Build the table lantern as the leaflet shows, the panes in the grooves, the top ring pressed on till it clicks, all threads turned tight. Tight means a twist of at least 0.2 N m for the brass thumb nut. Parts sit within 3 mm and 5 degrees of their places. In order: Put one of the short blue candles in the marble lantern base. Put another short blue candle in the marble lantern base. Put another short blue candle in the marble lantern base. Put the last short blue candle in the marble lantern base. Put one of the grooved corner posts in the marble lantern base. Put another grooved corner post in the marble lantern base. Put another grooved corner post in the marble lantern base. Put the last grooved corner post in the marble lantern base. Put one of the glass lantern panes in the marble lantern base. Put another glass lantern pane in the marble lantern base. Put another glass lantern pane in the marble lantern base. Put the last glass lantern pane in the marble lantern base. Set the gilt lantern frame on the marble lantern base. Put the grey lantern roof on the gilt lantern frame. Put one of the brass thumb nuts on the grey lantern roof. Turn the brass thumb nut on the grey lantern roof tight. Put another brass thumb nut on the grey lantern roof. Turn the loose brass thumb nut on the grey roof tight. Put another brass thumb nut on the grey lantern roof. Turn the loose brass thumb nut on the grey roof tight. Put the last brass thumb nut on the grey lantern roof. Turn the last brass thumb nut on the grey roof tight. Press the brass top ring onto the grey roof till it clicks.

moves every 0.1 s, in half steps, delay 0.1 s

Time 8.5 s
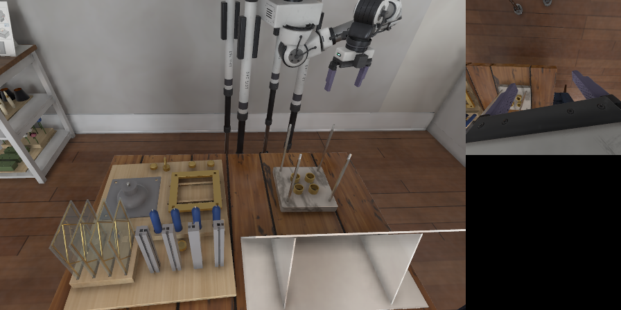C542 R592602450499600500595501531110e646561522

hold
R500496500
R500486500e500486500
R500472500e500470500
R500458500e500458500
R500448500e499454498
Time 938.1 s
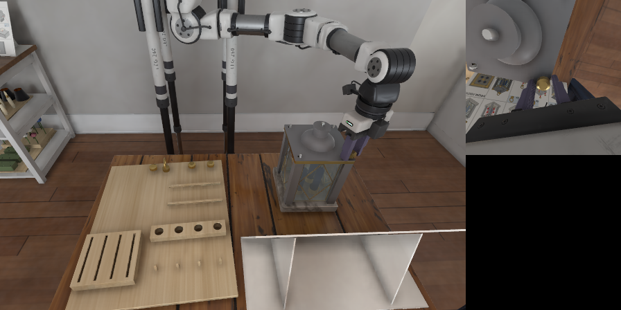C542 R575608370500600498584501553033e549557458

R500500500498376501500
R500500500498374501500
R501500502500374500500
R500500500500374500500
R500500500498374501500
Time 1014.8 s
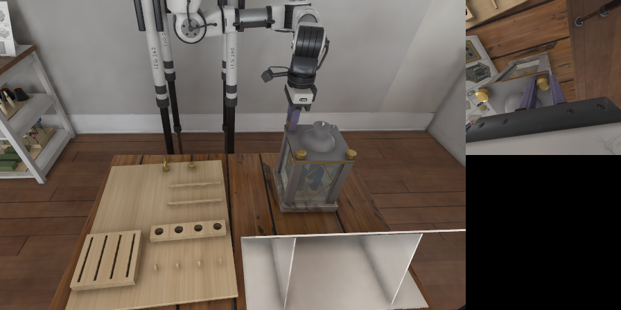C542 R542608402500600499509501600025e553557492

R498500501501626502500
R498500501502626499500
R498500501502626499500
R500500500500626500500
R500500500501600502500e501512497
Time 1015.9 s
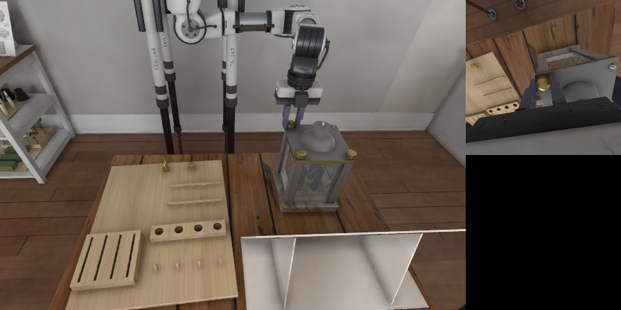C542 R541608401499600500600501503025e553561491

hold
R500500500
R499500498500472500500
R499500498500426500500
R500500500500390500500
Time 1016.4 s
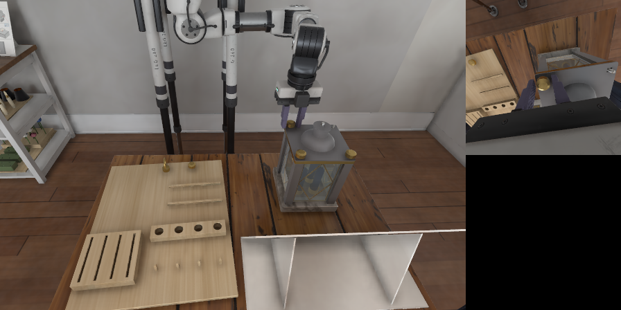C542 R541608401499600500599501515033e553561491

R500500500500376500500
R500500500500374500500
R500500500500374500500
R500500500500374500500
R500500500500374500500e500496500
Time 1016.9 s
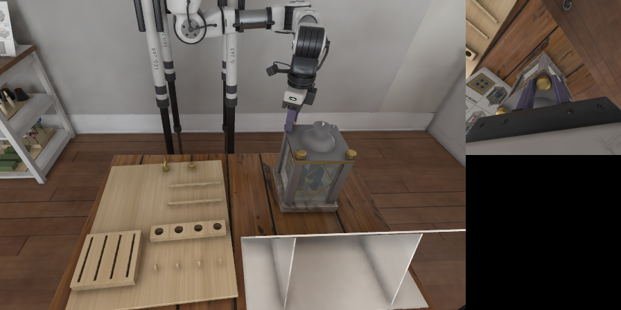C542 R542608402499600500533500594033e553558491

R500500500500374500500
R500500500500374500500
R500500500499374498500
R500500500499374498500
R498500501500374500500
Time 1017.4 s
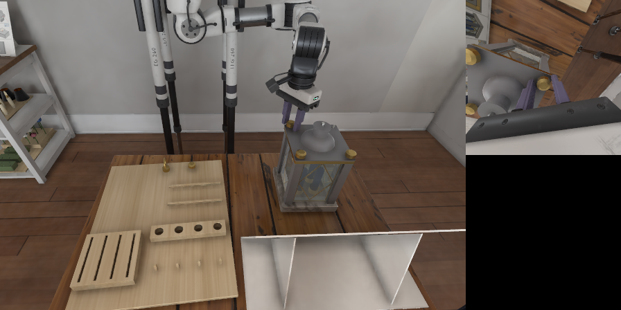C542 R542608401500600500431500572033e553555491

R500500500500374500500
R500500500500374500500
R500500500499374498500
R500500500499374498500
R500498500500374500500
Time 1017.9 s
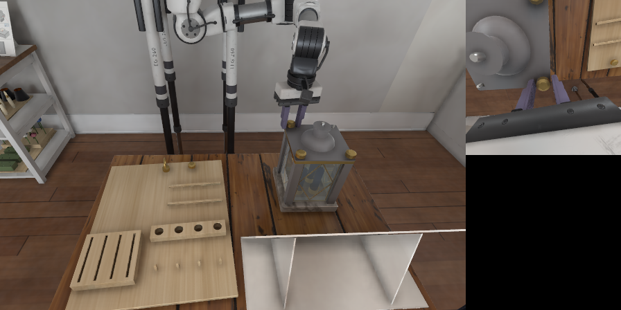C542 R541608402500600500404500470033e552550492

R500500500500374500500
R500500500500374500500
R500500500499374498500
R500500500499374498500
R500500500500374500500
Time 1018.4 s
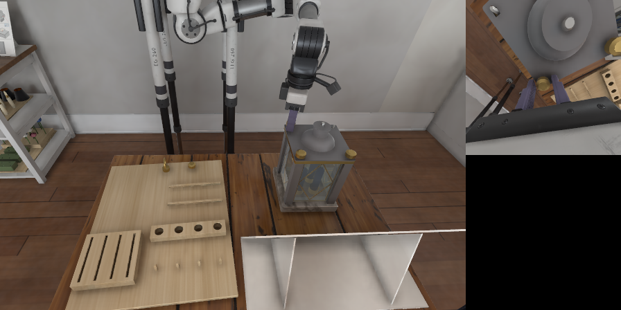C542 R542608402500600500484500401033e551544491

R500500500500374500500e494476499
R499500498500374500500
R497498499500374500500
R500500500500402500467
R500500500500448500500
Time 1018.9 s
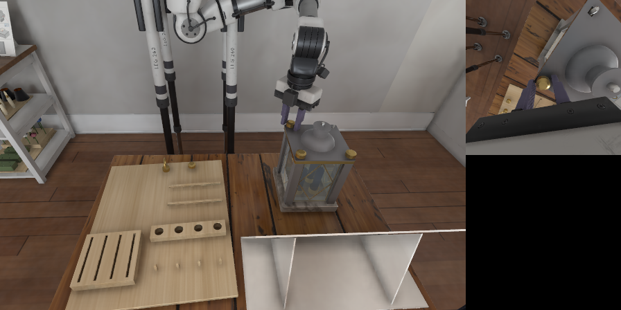C542 R541608402499600500580501440033e549537491

hold
hold
hold
hold
R500500500500526500500
R500500500500574500500e507524503
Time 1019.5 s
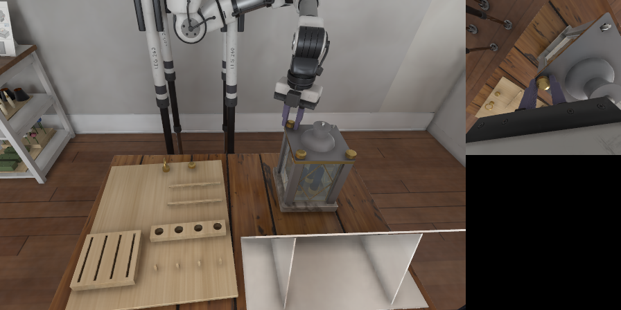C542 R542608402499600500587501450025e549535491

R500500500500610500500
R500500500500624500500
R500500500500626500500
R500500500500626500500
R502500499501626502500e508532498
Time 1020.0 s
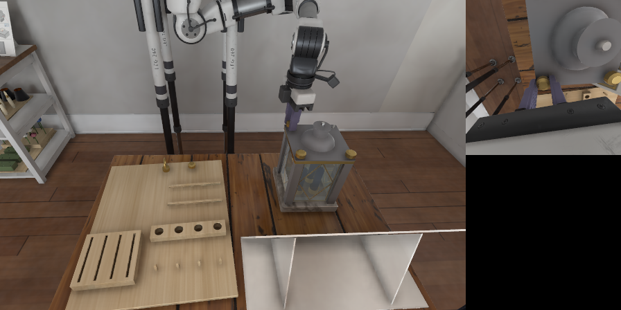C542 R541609402500600500508500400025e550541491

R502500499501626502500
R502500499500626500500
R502500499500626500500
R501500497500626500500
R501500497500626500500
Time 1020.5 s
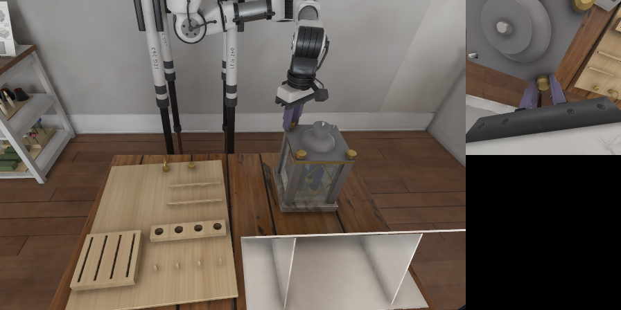C542 R541609402500600500414500448025e552548492

R501500497498626501500e504526502
R501500497500626500500
R501500497501626502500
R499500498501626502500
R499500498499626503500
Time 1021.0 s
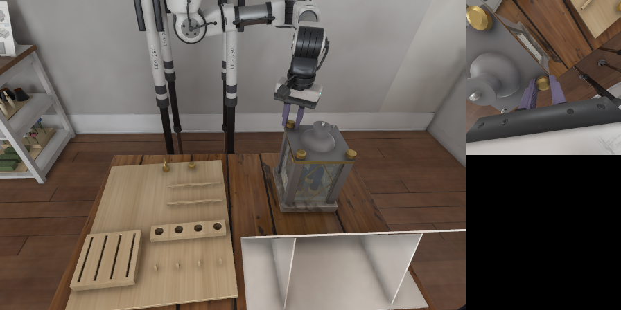C542 R542609402500600500415500553025e552553492

R499500498499626503500
R499500498501626502500e502522496
R499500498500626500500
R499500498500626500500
R497500499501626502500
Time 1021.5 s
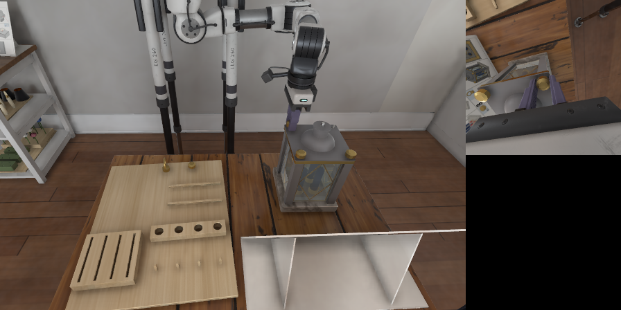C542 R542609402500600500509500600025e553557491

R498500501501626502500
R498500501501628502500
R498500501500628500500
R498500501500626500500
R498500501500600500500e501516497
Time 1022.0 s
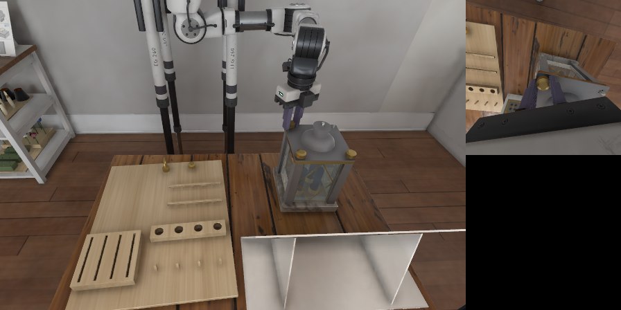C542 R542609401500600500593501536025e553560491

R498500501500552500500
hold
R501500502500502500500
hold
hold
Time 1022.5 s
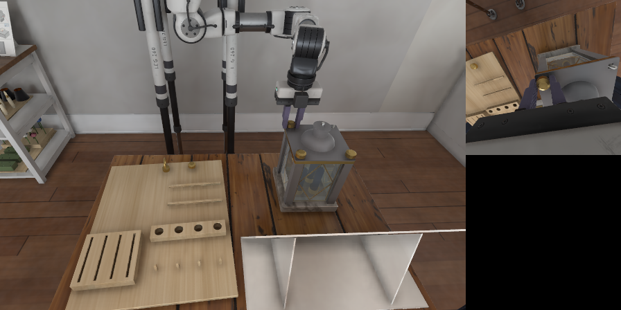C542 R541609401500600499600500502025e553562491

R501500502500498500510
R501500502500498500508
hold
hold
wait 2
R499500498500492500500
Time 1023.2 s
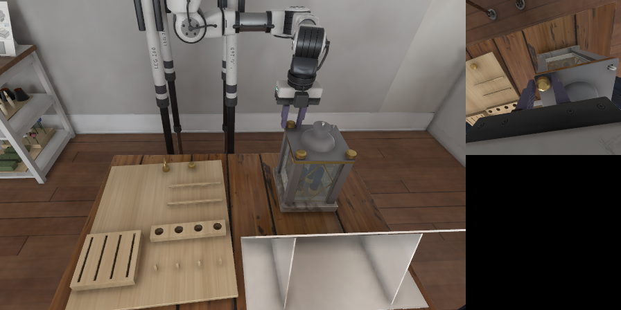C542 R542609402500600499600500503033e553562491

R499500498500452500500
R500500500500406500500
R500500500500380500500
R500500500500374500500
R500500500500374500500
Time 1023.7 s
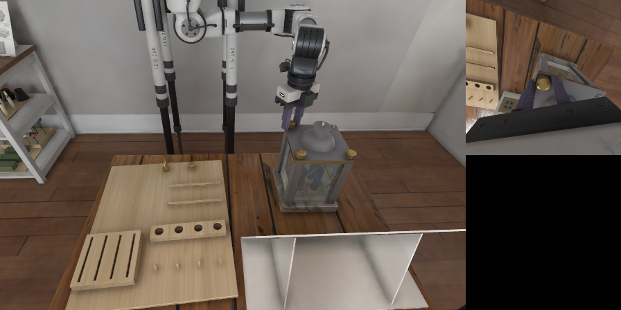C542 R541609401500600500578501563033e553560491

R500500500500374500500
R500500500500374500500
R500500500500374500500
R500500500500374500500
R500498500500374500500
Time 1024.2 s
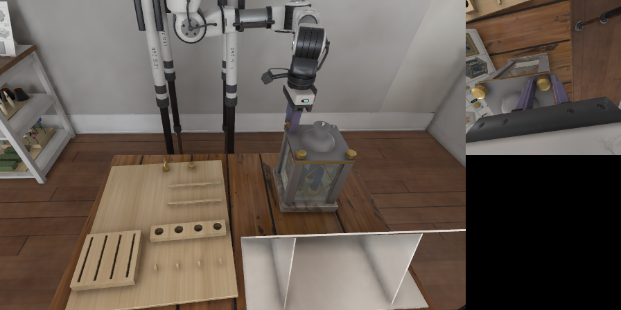C542 R542609402499600500479500598033e553557491

R500498500499374498500
R500500500499374498500
R498500501500374500500
R500500500500374500500
R500500500500374500500
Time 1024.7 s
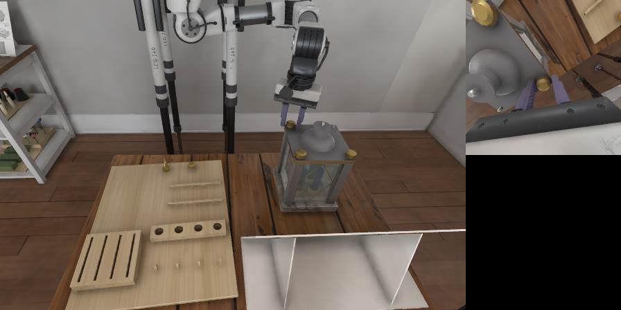C542 R541609402499600500403499525033e553553491

R500500500499374498500
R500500500499374498500
R500500500499374498500
R500500500500374500500
R500500500500374500500
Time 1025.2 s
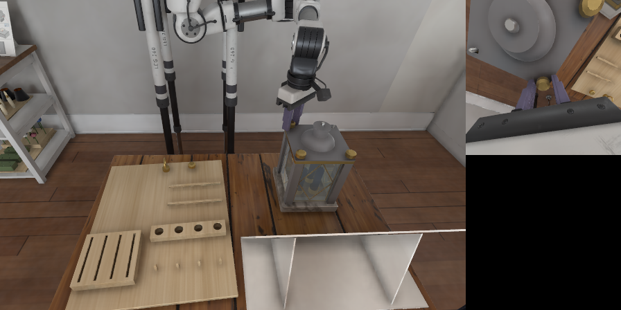C542 R541609402500600500434500425033e552548491

R500500500500374500500
R499500498499374498500
R500500500499374498500
R500500500500374500500e494478499
R500498500500374500500
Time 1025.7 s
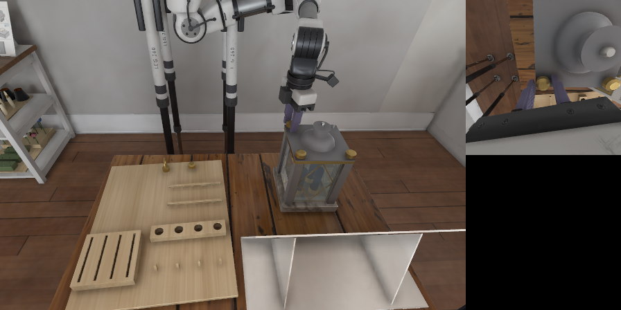C542 R541609402500600500538500407033e550541491

R500500500500382500467
R500500500500424500500
R500500500500468500500
hold
hold
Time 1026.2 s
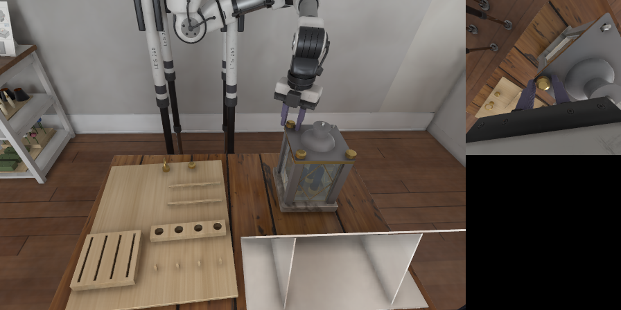C542 R542609402499600500588501452033e549536491

hold
hold
hold
R500500500500508500500
R500500500500550500500
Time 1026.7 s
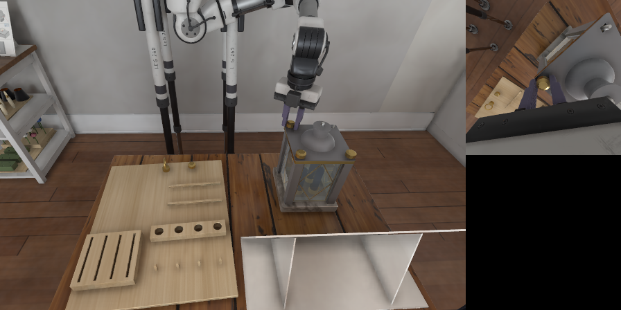C542 R542609402499600500587501451025e549536491

R500500500500594500500
R500500500500620500500e509536504
R500500500500626500500
R500500500500626500500
R500500500501626502500
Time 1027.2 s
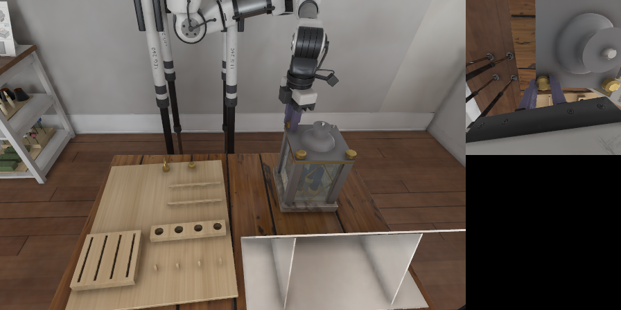C542 R541609402500600500519500402025e551542491

R502500499501626502500
R502500499501626502500
R502500499500626500500e506530501
R502500499500626500500
R501500497500626500500
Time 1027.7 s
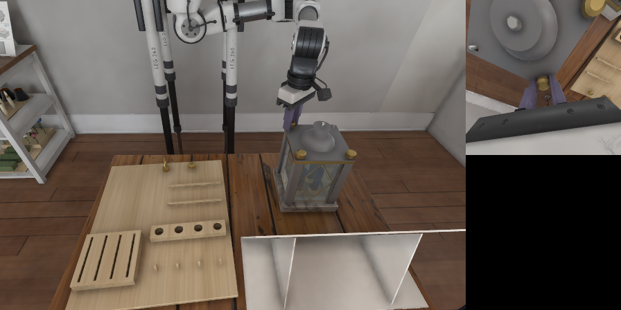C542 R541609402500600500421500439025e552548492

R501500497500626500500
R501500497500626500500
R499500498501626502500
R499500498501626502500
R499500498501626502500e503522501
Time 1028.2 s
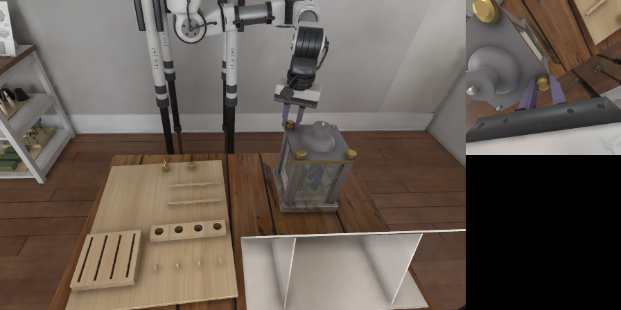C542 R542609402500600500410500543025e552553492

R499500498499626503500
R499500498501626502500
R499500498501626502500
R499500498501626502500
R499500498501626502500
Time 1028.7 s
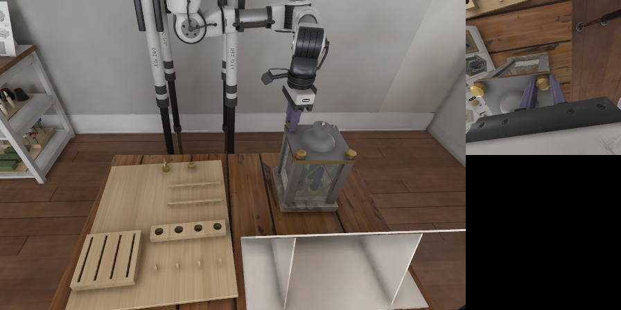C542 R542609402500600500498500600025e553557491

R500500500501628502500
R498500501500628500500e501514497
R498500501500626500500
R498500501500626500500
R498500501501618502500
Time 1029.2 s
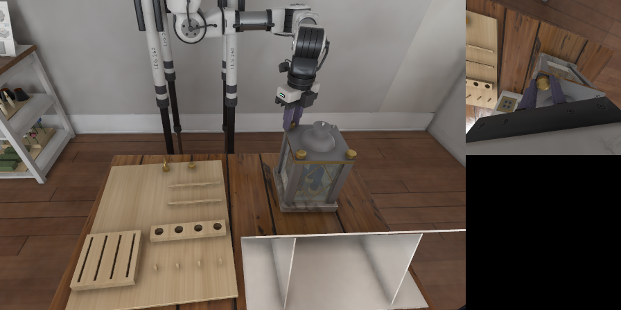C542 R542609401500600500588501547025e553560491

R500500500501578502500
hold
R500500500500506500500
hold
hold
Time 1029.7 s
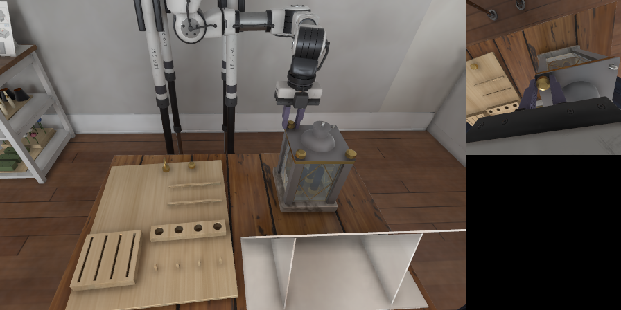C542 R541609401499600500600501503025e553561491

R501500502500500500510
R501500502500500500508
hold
hold
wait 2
R499500498500474500500
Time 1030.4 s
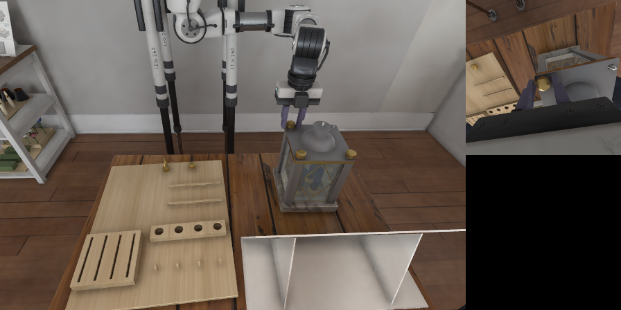C542 R542609402499600500600501503033e553561491

R499500498500428500500e500500500
R500500500500392500500
R500500500500380500500
R500498500500378500500
R500500500500378500500
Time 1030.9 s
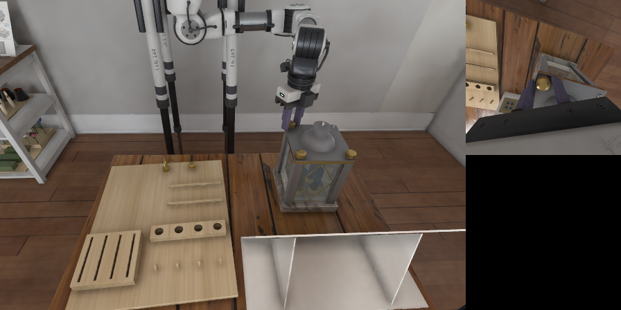C542 R542609402499600500579501561033e553560491

R500500500500378500500e500496500
R500502500500378500500
R500502500499378498500
R500500500501378497500
R500498500500378500500
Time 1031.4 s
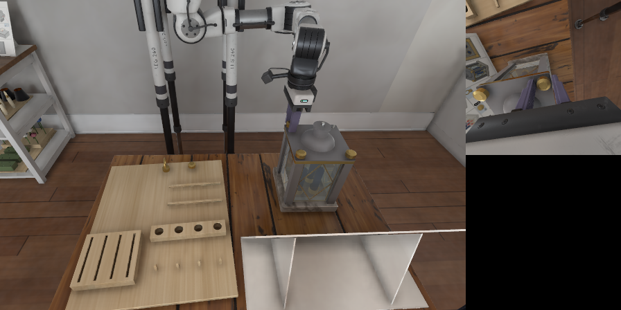C542 R542609402499600500484500599033e553557491

R500500500500378500500
R500500500500378500500
R498500501500378500500
R500500500499378498500
R500500500499378498500
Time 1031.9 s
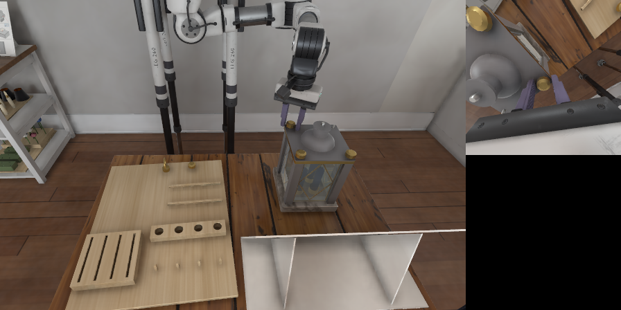C542 R541609402499600500406499533033e553553491

R500498500499378498500
R500500500500378500500
R500500500500378500500
R499500498499380498500
R500500500499380498500
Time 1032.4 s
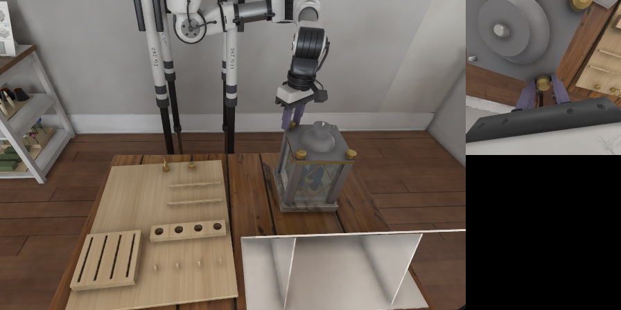C542 R542609402499600500425500433033e552548491

R500500500500378500500
R500500500498378501500e496484498
R500498500499378498500
R500500500500404500467
R500500500500448500500
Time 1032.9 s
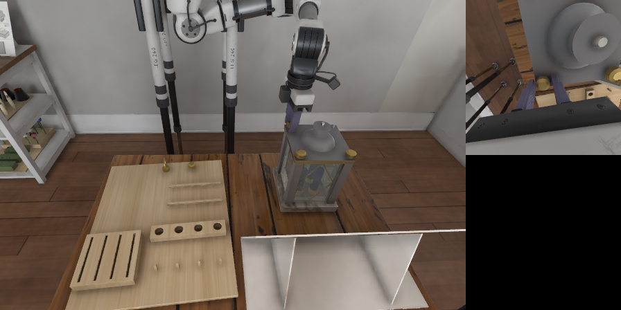C542 R541609402500600500522500402033e551543491

hold
hold
hold
hold
R500500500500524500500
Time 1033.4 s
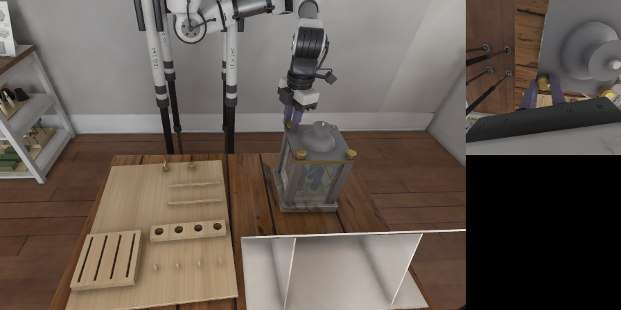C542 R541609402499600500544500410025e550541491

R500500500500566500500
R500500500500600500500
R502500499500614500500e507530503
R502500499500614500500
R502500499501614502500
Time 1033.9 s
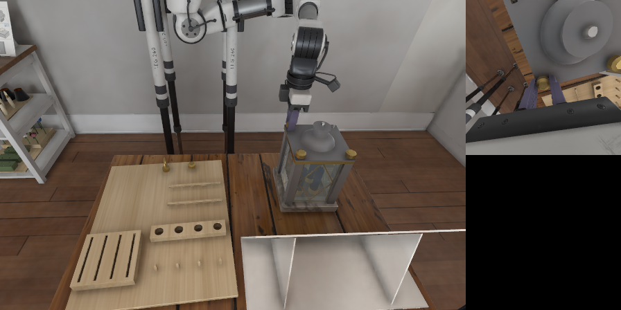C542 R541609402500600500486500401024e551545492

R502500499501614502500
R502500499500614500500
R501500497500614500500
R501500497500614500500
R501500497500616500500
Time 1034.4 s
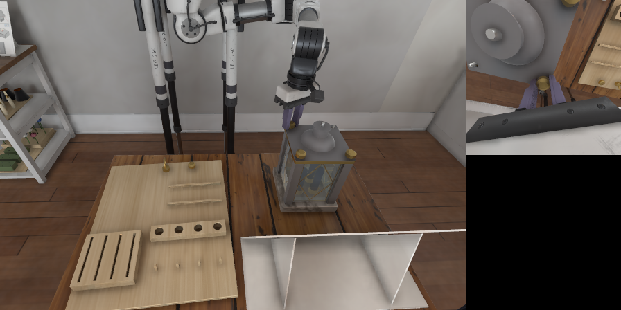C542 R541609402499600500409499458024e552550492

R501500497500616500500e503520501
R501500497500614500500
R499500498500614500500
R499500498501614502500
R499500498501614502500
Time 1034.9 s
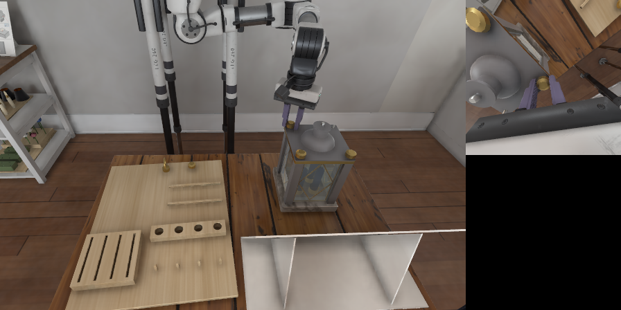C542 R542609402500600500416500554024e553554492

R499500498501592502500
R500500500498550501500
hold
R500500500500504500500
hold
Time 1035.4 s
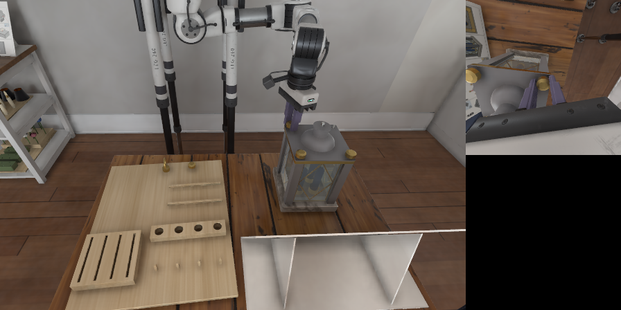C542 R541609402499600500462500593024e553556492

R500500500500502500516
hold
hold
hold
hold
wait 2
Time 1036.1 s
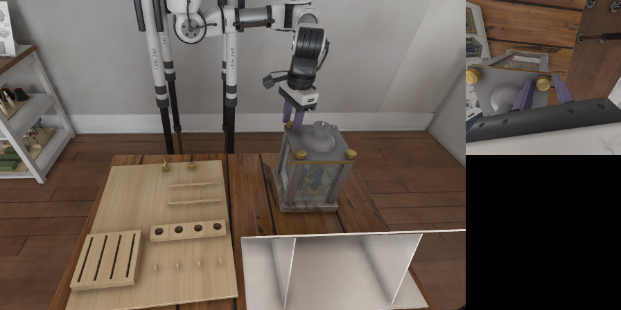C542 R541609402500600500463500593040e553556491

hold
R500476500
R496454500500500500503e499484498
R479448501
R458466505
R429498506
